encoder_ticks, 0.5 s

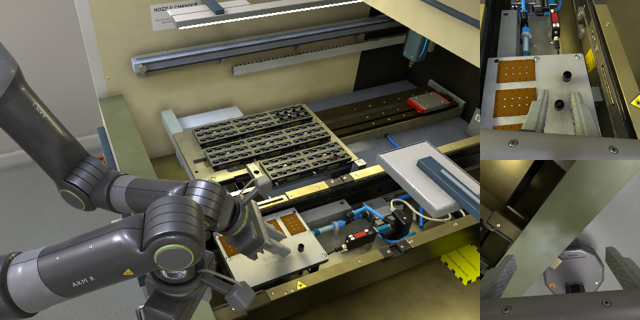R joints 59 -21 56 -6 -112 28, 597 65 1034, 0 0 -100, 0 -100 0, 110. L joints 26 8 85 -20 -75 -140, 659 331 949, 58 41 -71, 57 -82 0, 27. Torso joints 822. Camera 780 -203 1618, -28 71 -64, 93 38 1
2717,1805,2686,1982,771,2366,110,2339,2136,3018,1821,1199,453,27,822

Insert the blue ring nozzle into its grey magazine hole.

2717,1805,2686,1982,771,2366,110,2339,2136,3019,1822,1197,453,2,822
